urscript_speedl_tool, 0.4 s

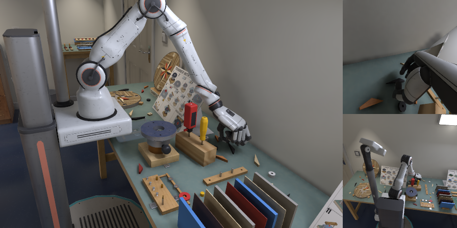R 308 588 980, 7 100 -4, 85 -8 -51, 15, tips 24 41 154, 25 92 156, 9 62 105, -14 58 94, -30 56 85. Base. Camera 1434, 2 41 91, 100 -4 0

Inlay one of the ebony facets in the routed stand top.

speedl(in_tool([-0.025, 0.024, 0.019, -0.02, 0.00, 0.02]), a=5)
rq_move(227)
set_thumb([0.000, 0.000, 0.000])
set_index([0.000, 0.000, 0.000])
set_middle([0.000, 0.000, 0.000])
set_ring([0.000, 0.000, 0.000])
set_little([0.000, 0.000, 0.000])
set_base([0.000, 0.000, 0.000])
